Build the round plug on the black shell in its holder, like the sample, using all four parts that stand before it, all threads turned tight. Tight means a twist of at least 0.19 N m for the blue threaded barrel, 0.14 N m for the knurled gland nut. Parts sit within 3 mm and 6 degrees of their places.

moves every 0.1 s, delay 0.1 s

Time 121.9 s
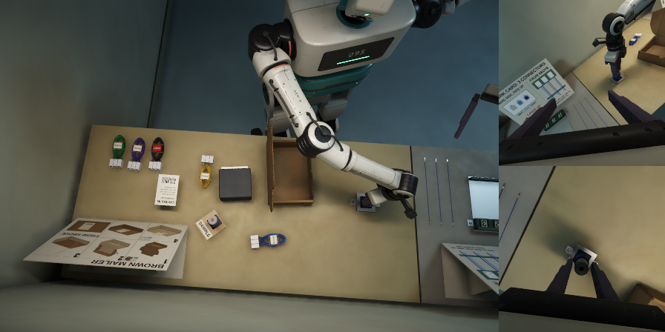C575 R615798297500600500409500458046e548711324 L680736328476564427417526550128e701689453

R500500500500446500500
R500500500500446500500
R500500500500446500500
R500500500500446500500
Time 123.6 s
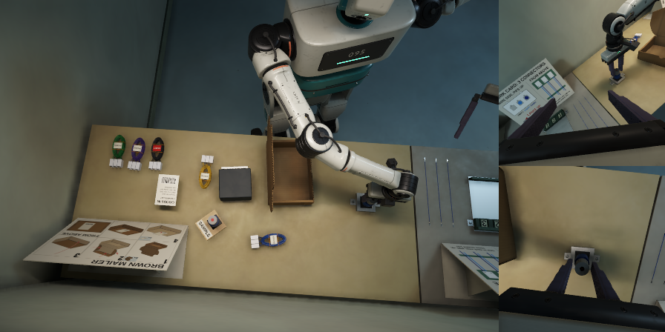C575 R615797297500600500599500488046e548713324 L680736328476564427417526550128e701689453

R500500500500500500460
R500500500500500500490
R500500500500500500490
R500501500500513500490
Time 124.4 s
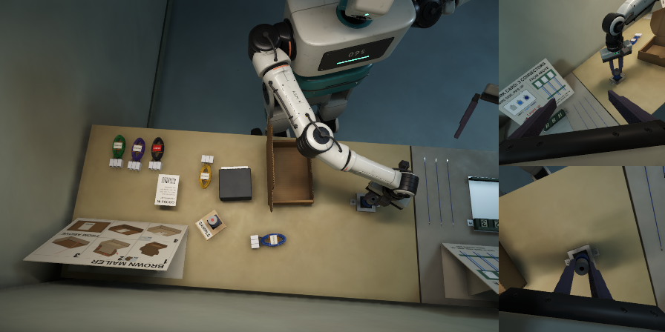C575 R615797297500600500571500429030e548712324 L680736329476564427417526550128e701689453

R500502500500554500500
R500502500500555500500
R499501500500555500500
R499501500499554500500
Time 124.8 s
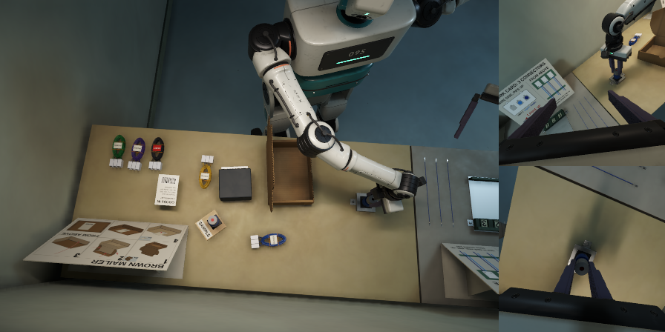C575 R615797297500600500505500400030e548711325 L680736329476564427417526550128e701689453

R500501500499554500500
R500501500500554500500
R500502500500554500500
R500501500500554500500
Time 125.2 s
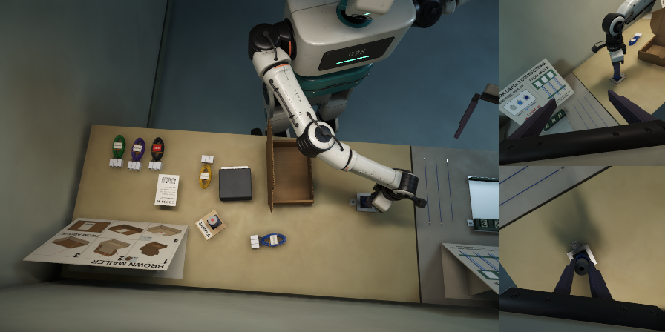C575 R615797297500600500422500437030e548711324 L680736329476564427417526550128e701689453

R500501500500554500500
R500501500500554500500
R500501500500555500500
R500501500500555500500
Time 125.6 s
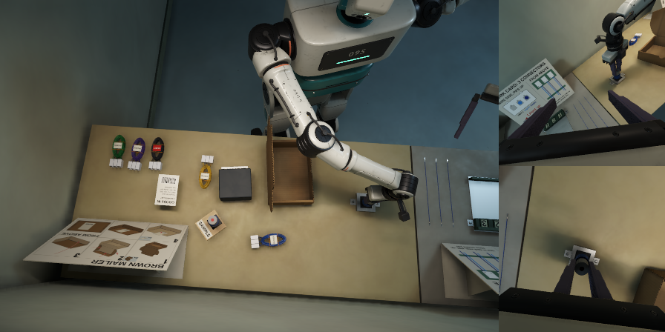C575 R615798297500600500400500505030e548710324 L680736329476564427417526550128e701689453

R500501500500554501500
R500501500500554501500
R500501501500554500500e500494500
R500501501500554500500
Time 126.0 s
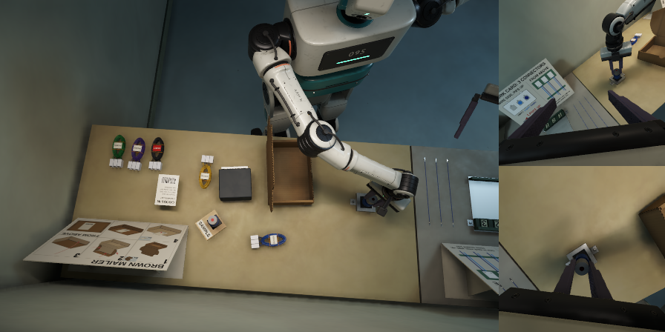C575 R615798297500600500437500578030e549710324 L680736329476564427417526550128e701689453

R500501500500554500500
R500501500500542501500
R500501500500520500500
hold
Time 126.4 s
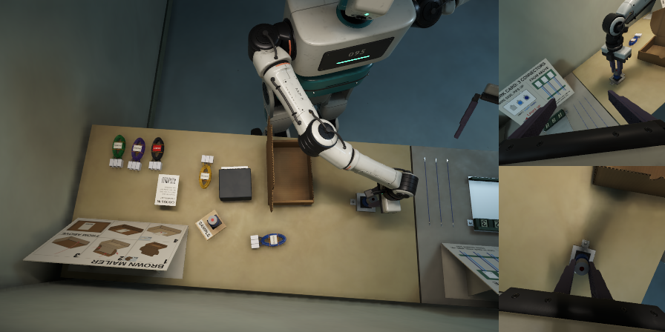C575 R615798297500600500500500600030e549708325 L680736329476564427417526550128e701689453

hold
R500501500500499501516
hold
hold
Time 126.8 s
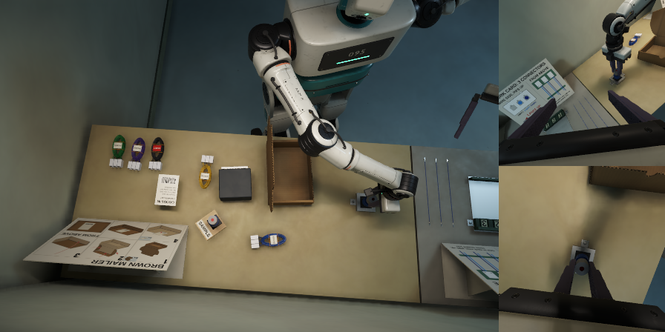C575 R615798297500600500502500600030e549708325 L680736329476564427417526550128e701689453

hold
hold
hold
R500500500500496500500
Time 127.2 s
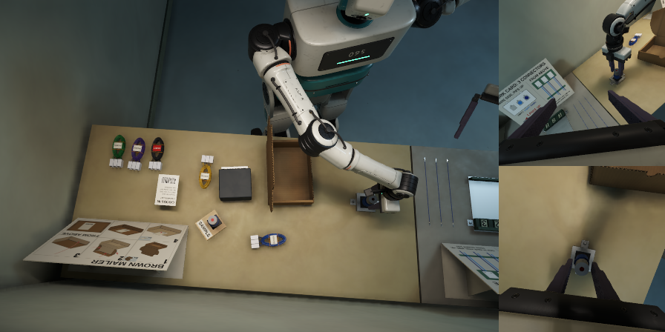C575 R615798297499600500501500600046e549708325 L680736328476564427417526550128e701689453

R500500500500477500500
R500500500501456500500
R500500500501447500500
R501500500500446500500
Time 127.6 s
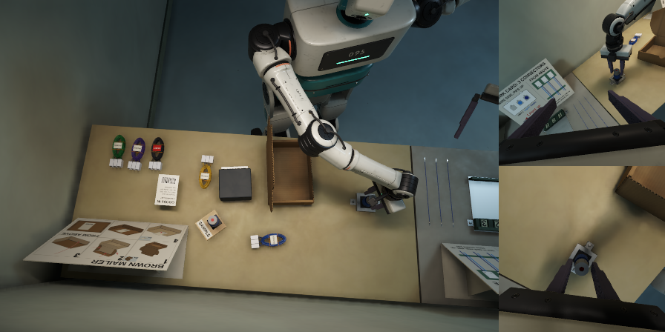C575 R615798297499600500457499590046e549709325 L680736328476564427417526550128e701689453

R500500500500446500500
R500500500500446500500
R500500500500446500500
R500499500500446500500
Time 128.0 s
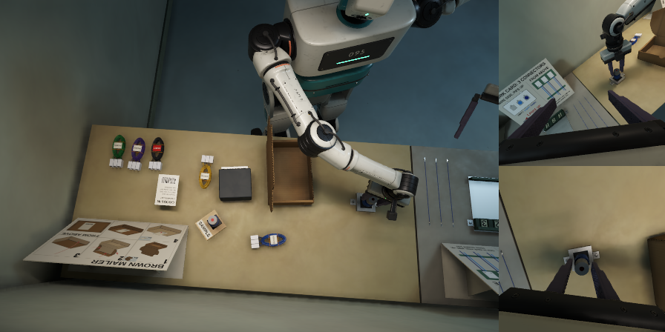C575 R615798297499600500404499529046e549710325 L680736328476564427417526550128e701689453

R500499500500446499500
R500500500500446499500
R500500500500446500500
R500500499500446500500
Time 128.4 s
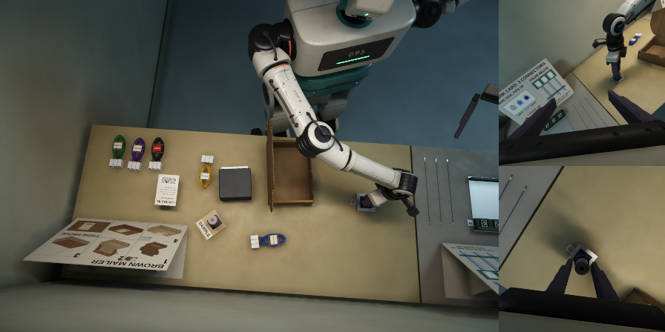C575 R615798297500600500414500448046e548710324 L680736328476564427417526550128e701689453

R501500500500446500500
R500500500500446500500
R500500500500446500500
R499500500500446500500
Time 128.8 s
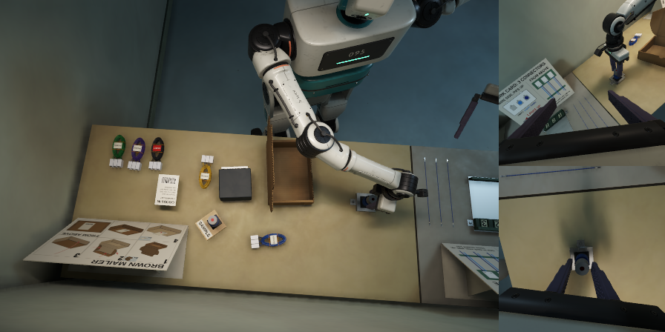C575 R615798297500600500481500402046e548711324 L680736329476564427417526550128e701689453

R500500500500445501500
R500500500500446501500
R500500500500446500500
R500500500500446500500
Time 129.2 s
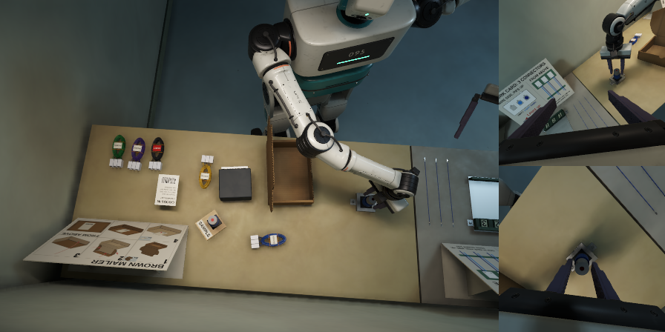C575 R615798297500600500560500420046e548712324 L680736329476564427417526550128e701689453

R500500500500446500500
R500500500501449500500
R500500500500469500500
R500500500500490500500
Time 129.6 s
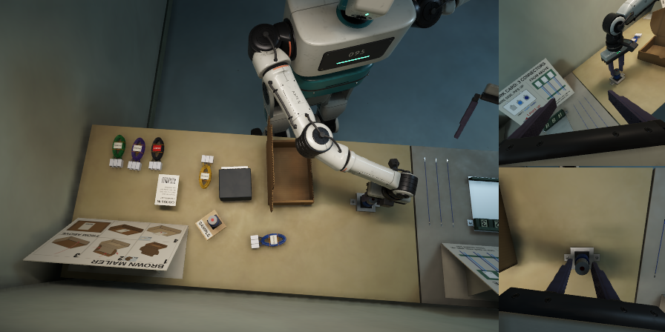C575 R615798297500600500599500484046e547712324 L680736329476564427417526550128e701689453

hold
R500500500500500500460
R501500501500500500460
R500500500500501500460
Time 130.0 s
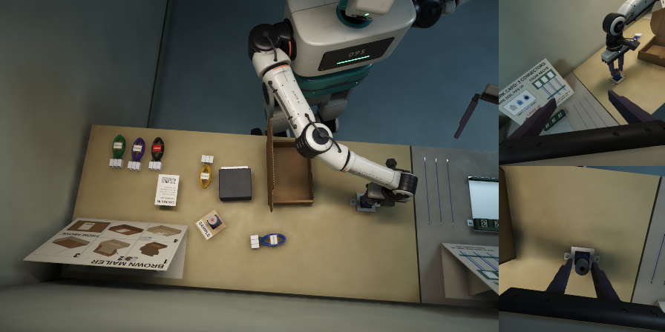C575 R615798297500600500599500488046e547712324 L680736328476564427417526550128e701689453

hold
R500500500500500500469
hold
R500500500500504500500
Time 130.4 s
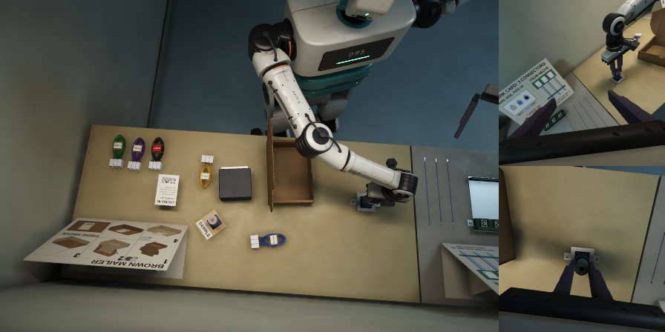C575 R615798297500600500599500488031e547712324 L680736328476564427417526550128e701689453

R500501500500523500500
R500501500500544500500
R500501500500552500500
R500501500500554500500
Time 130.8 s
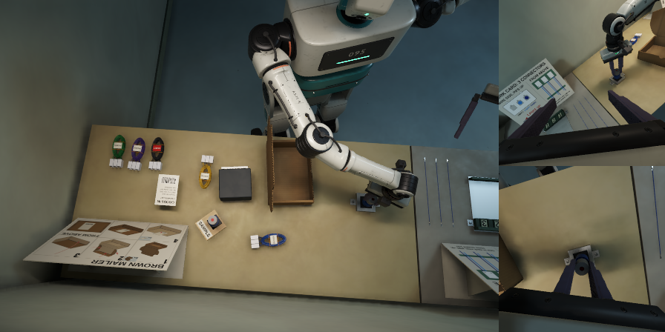C575 R615798297500600500584500445031e548712324 L680736329476564427417526550128e701689453

R500501500500554500500
R499501500500554500500
R499501500500554500500e500495500
R499501500500554500500
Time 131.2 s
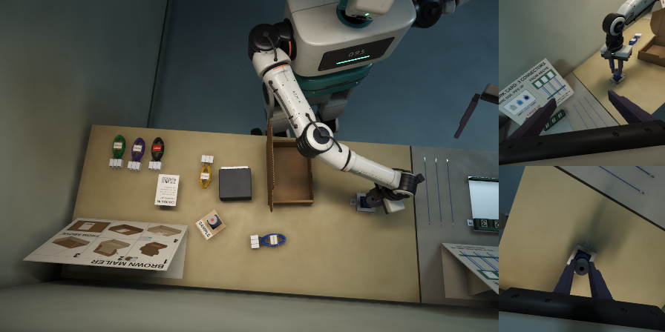C575 R615798297500600500516500401031e548712324 L680736329476564427417526550128e701689453

R500501500500555500500
R500501500500555500500
R500501500500554500500
R499501500500554500500
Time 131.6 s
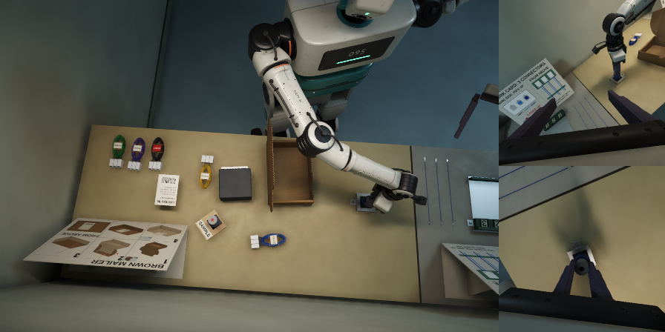C575 R615798297500600500429500429031e548711324 L680736329476564427417526550128e701688453

R500501500500554500500
R500501500500554500500
R500501501500554501500
R500501501500554500500
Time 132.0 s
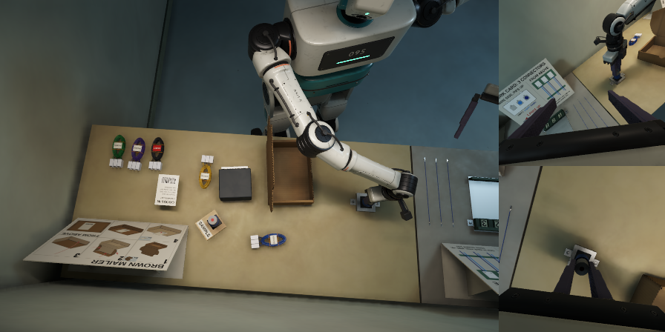C575 R615798297500600500400500495031e548710324 L680736329476564427417526550128e701688453

R500501501500554500500
R500501500500554500500
R500501500500555500500
R500501500500555500500
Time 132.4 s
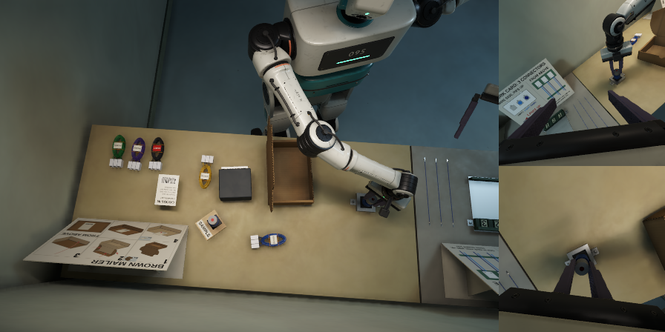C575 R615798297500600500437500578031e548710324 L680736329476564427417526550128e701688453

R500501500500554500500
R500501500500550500500
R500501500500531500500
hold
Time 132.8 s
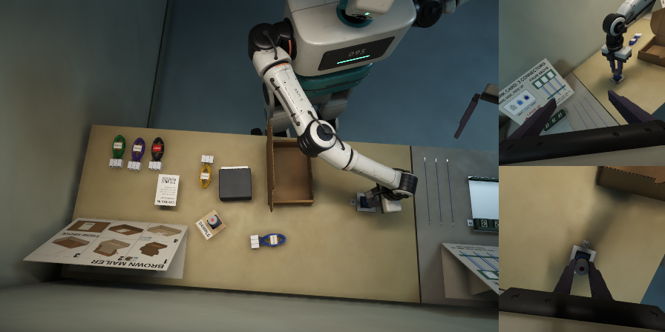C575 R615798297500600500498500600031e549709324 L680736329476564427417526550128e701688453

hold
R500501500500500500500
hold
R500501500500500500515
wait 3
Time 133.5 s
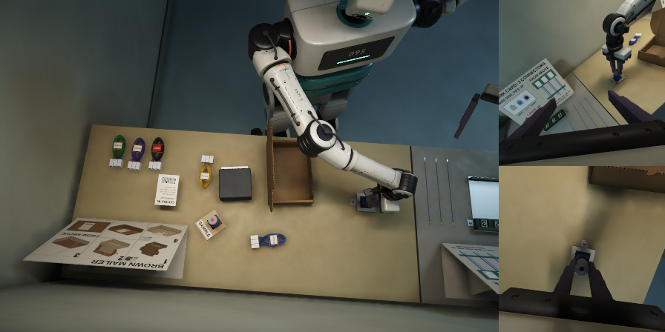C575 R615798297500600500502500600031e549709324 L680736329476564427417526550128e701688453

hold
hold
R501499500500496500500
R501499500500478500500
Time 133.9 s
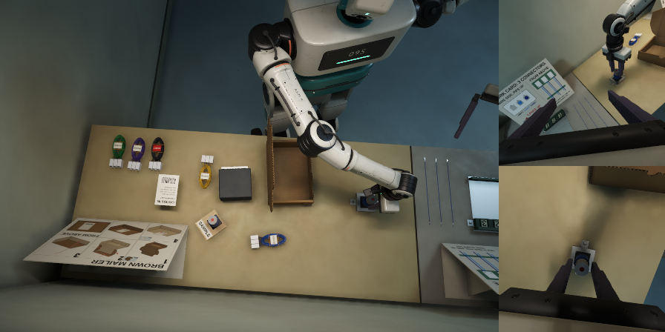C575 R615798297500600500502500600046e549709324 L680736328476564427417526550128e701688453

R500500500500460500500
R499500500500452500500
R500500500500450500500
R500500500500449500500
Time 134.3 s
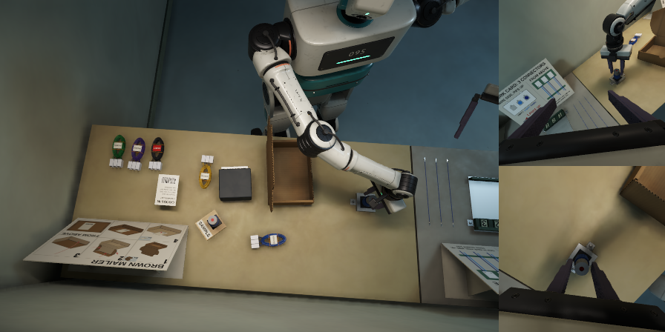C575 R615798297500600500452500588046e548710324 L680736328476564427417526550128e701688453

R500500500500450500500
R500500500500450500500
R500500500500450500500
R500500500500450500500
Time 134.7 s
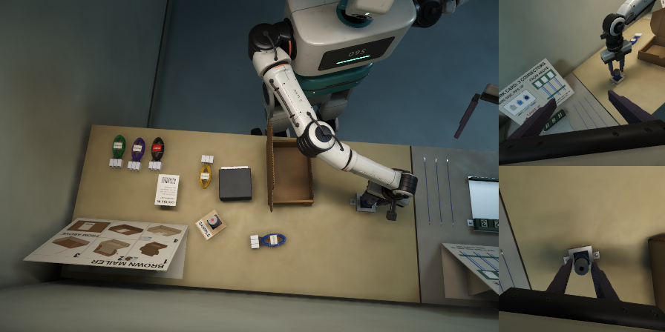C575 R615798297500600500404500529046e548711324 L680736328476564427417526550128e701688453

R500500500500450500500
R500500500500450500500
R500500500500450500500
R500500500500450500500
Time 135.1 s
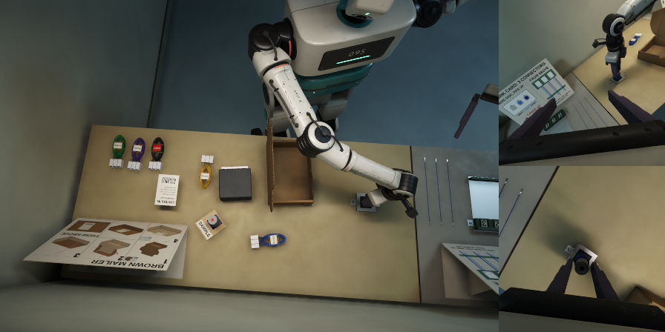C575 R615798297500600500411500454046e548711324 L680736328476564427417526550128e701688453

R500500500500450500500
R500500500500450500500
R500500500500450500500
R500500500500450500500
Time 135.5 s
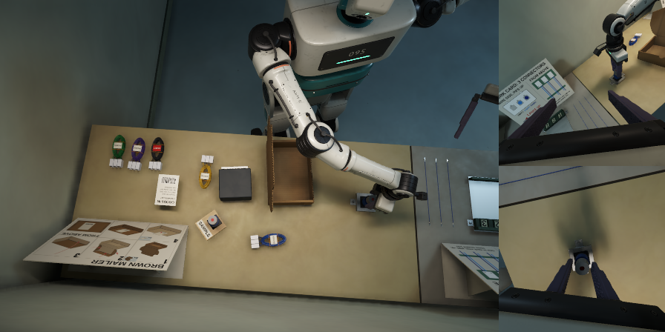C575 R615798297500600500469500405046e548712324 L680736328476564427417526550128e701688453

R500500500500450500500
R500500499500450500500
R500500499500450500500
R500499500500450500500
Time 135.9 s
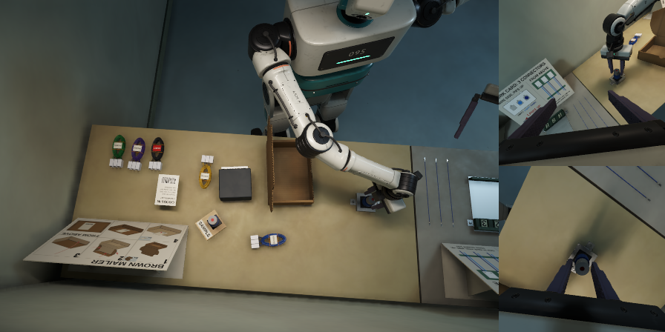C575 R615798297500600500544500410046e548712324 L680736329476564427417526550128e701688453

R500499501500450501500
R500500500500450501500
R500500500501450500500
R500500500501450500500
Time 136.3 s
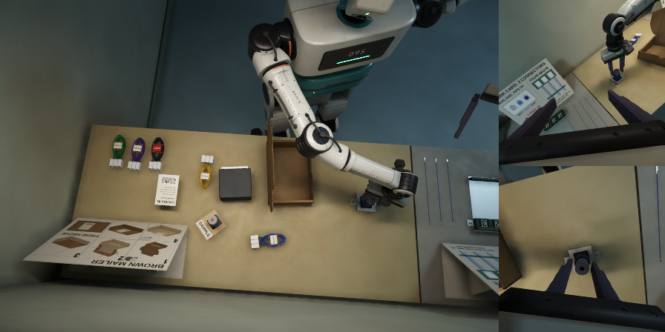C575 R615798297500600500597500476046e548713324 L680736329476564427417526550128e701688453

R500500500500453500500
R500500500500471500500
hold
R500501500
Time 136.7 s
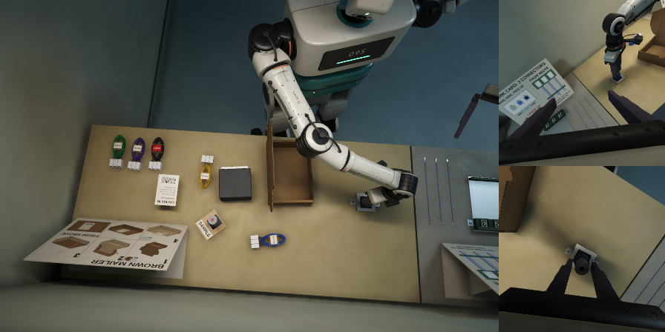C575 R615798297500600500596500530046e548713324 L680736329476564427417526550128e701688453

R500501500500500500460
R500500500500500500460
R500500500500500500460
hold
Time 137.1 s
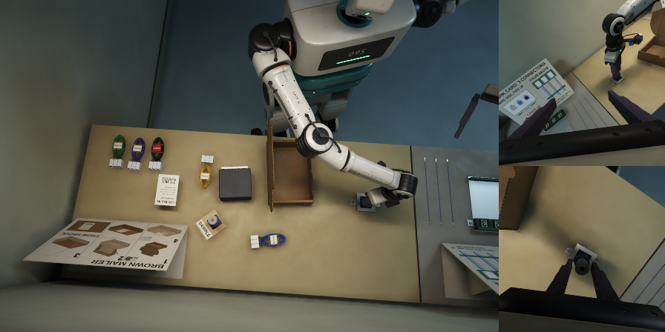C575 R615798297500600500595500530046e548713324 L680736328476564427417526550128e701688453

hold
R500500500499500500469
hold
R500500500500500500500
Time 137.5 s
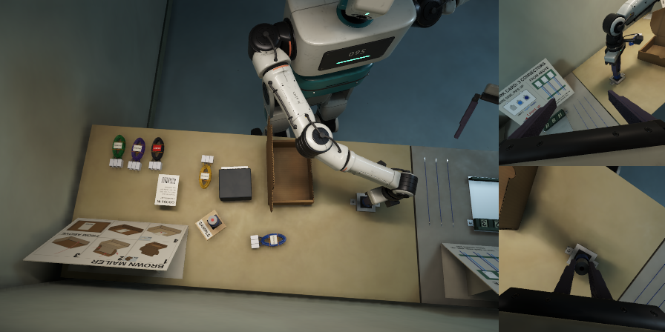C575 R615798297500600500595500531030e548713324 L680736329476564427417526550128e701688453

hold
hold
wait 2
R500500500500522500500
R500501500500544500500
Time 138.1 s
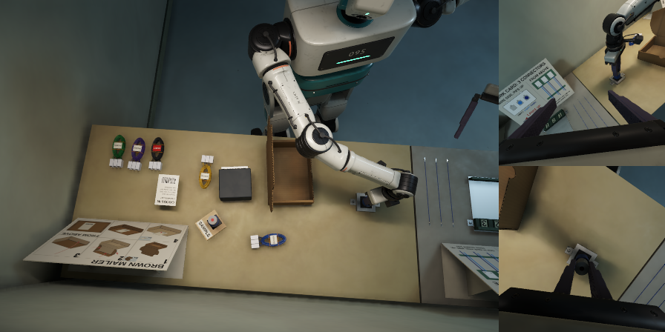C575 R615798297500600500595500530030e548713324 L680736328476564427417526550128e701688453

R500501500500551500500
R500501500500552500500
R500501500500552500500
R500501500500552500500e500496500
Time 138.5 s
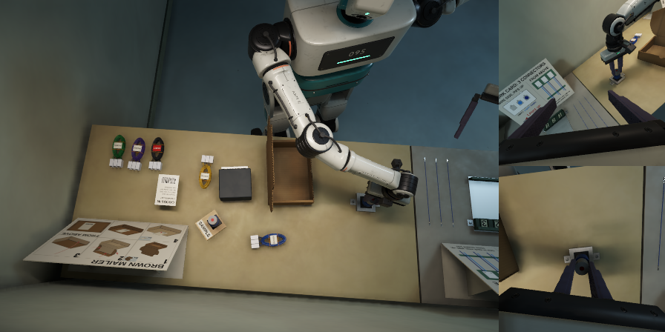C575 R615798297500600500591500459030e548713324 L680736329476564427417526550128e701688453

R500501500500551500500
R500501500500551500500
R500501500500552500500
R499501500500552500500
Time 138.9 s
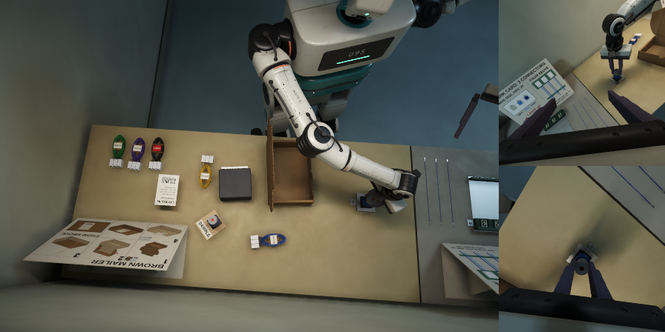C575 R615798297500600500535500406030e548712324 L680736329476564427417526550128e701689453

R499501500500551500500
R500501500500551500500
R500501500500552501500
R500501500500552500500
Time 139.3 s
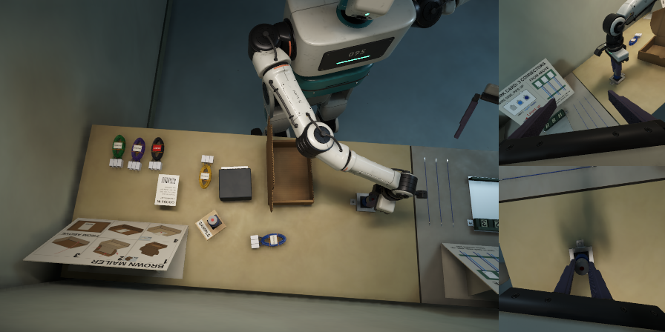C575 R615798297500600500457500410030e548711324 L680736329476564427417526550128e701689453

R499501500500552500500
R500501500500551500500
R500501500500551500500
R500501500500552500500
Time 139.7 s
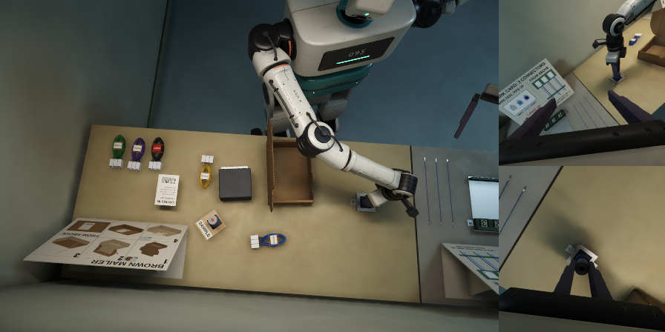C575 R615798297500600500405500467030e548711324 L680736329476564427417526550128e701689453

R500501500500552500500
R500501500500552500500
R500501500500552500500
R500501500500550500500e502494501
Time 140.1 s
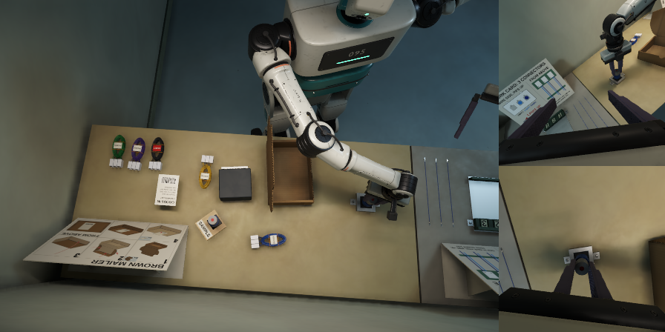C575 R615798297500600500411500545030e548711324 L680736329476564427417526550128e701689453

R500501500500542500500
R500500500500534500500
R501500501500523500500
R501500500500513500500
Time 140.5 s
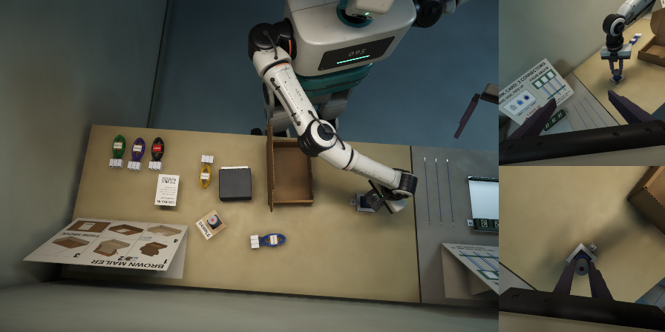C575 R615798297500600500455500589031e549709325 L680736329476564427417526550128e701688453

R500500500500506500500
hold
R500500500500501500500
hold
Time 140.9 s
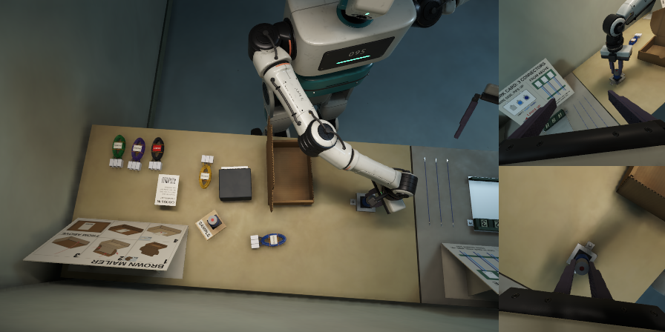C575 R615798297500600500466500594030e549709325 L680736328476564427417526550128e701688453

hold
R500500500500509500500
R500500500500516500500
R500500500500512500500
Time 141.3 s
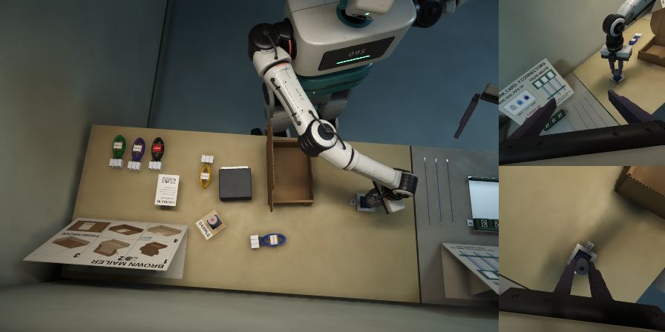C575 R615798297500600500471500596030e549709325 L680736328476564427417526550128e701688453

hold
hold
R499500500500502500522
hold
hold
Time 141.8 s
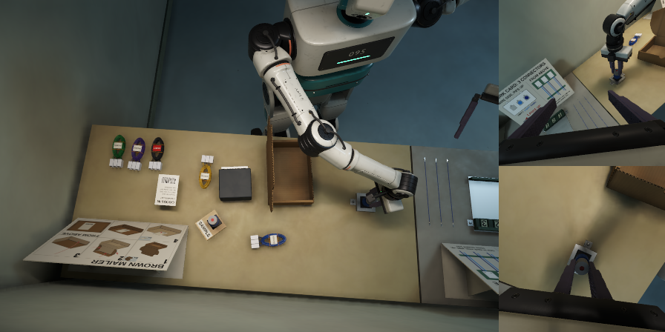C575 R615798297500600499479501598030e549709325 L680736328476564427417526550128e701688453

hold
hold
hold
hold
hold
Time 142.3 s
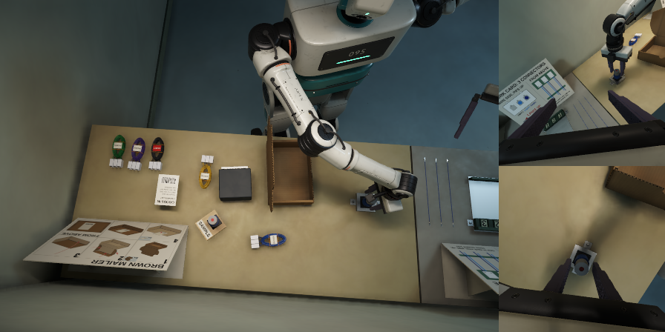C575 R615798297500600500481500598052e549709325 L680736328476564427417526550128e701688453

R501490500500499499500
R501478500499496499511
R498464501496489497500
R496457503494482495523
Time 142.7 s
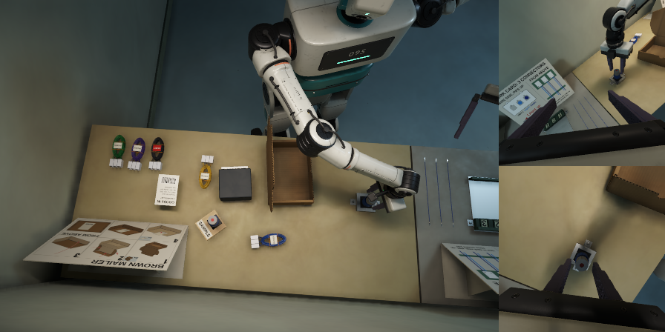C575 R615792297501600498476502597052e547705324 L680736328476564427417526550128e701688453

R493464505492475494500
R491477509490471494535
R490487510488470495500
R489494511487470496511
